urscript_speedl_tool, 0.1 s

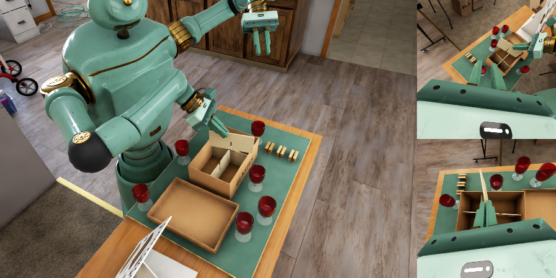R 24 568 604, 67 72 -20, -28 0 -96, 2. L 159 414 822, 7 64 -76, -100 0 -9, 20. Base. Camera 759, -3 70 71, 100 4 0

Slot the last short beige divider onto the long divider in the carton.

speedl(in_tool([-0.057, 0.083, -0.040, -0.46, 0.06, 0.54]), a=5) # right
rq_move(254) # right
speedl(in_tool([0.000, 0.000, 0.000, 0.00, 0.00, 0.00]), a=5) # left
rq_move(208) # left
set_base([0.000, 0.000, 0.00])
